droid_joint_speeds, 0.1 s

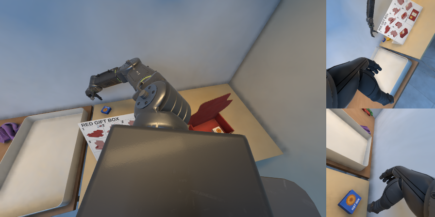R joints 51 60 -74 57 62 -25 20, 578 -545 958, 4 -15 -99, 98 -17 7, 67, tips 13 -1 105, 18 79 105, 4 79 105, -11 80 102, -23 80 90. L joints 55 38 -42 78 84 -77 -67, 601 200 1122, 24 2 -97, -6 100 1, 67, tips 13 1 104, 18 -79 105, 3 -79 105, -11 -80 102, -23 -79 90. Torso joints 903. Base. Head -85 55. Camera 61 -73 1562, 5 -57 -82, -100 -9 0

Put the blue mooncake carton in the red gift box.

[0.00, 0.01, 0.00, 0.02, -0.02, -0.01, 0.03, 0.17, 0.000, 0.000, 0.000, 0.000, 0.000, 0.000, 0.000, 0.000, 0.000, 0.000, 0.000, 0.000, 0.000, 0.000, 0.000, 0.00, 0.01, 0.00, 0.00, 0.00, 0.00, 0.00, 0.16, 0.000, 0.000, 0.000, 0.000, 0.000, 0.000, 0.000, 0.000, 0.000, 0.000, 0.000, 0.000, 0.000, 0.000, 0.000, 0.000, 0.000, 0.000, 0.00, 0.00, 0.00]
